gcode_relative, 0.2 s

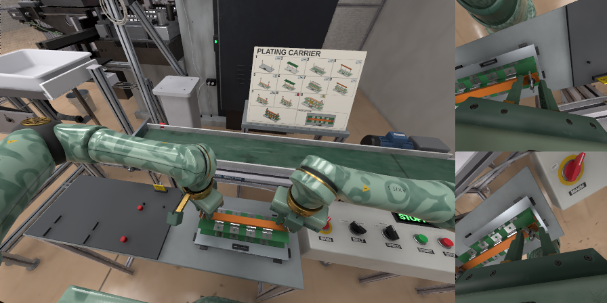R 342 -116 913, 0 1 -100, -34 -94 -1, 31. L 342 112 913, 0 -1 -100, 51 86 -1, 31. Base. Head 9 46. Camera 146 13 1373, 69 11 -72, 16 -99 0

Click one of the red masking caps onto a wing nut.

T1 G91 G1 X0.4 Y-0.5 Z6.0
T2 G91 G1 X-0.2 Y-0.1 Z6.9
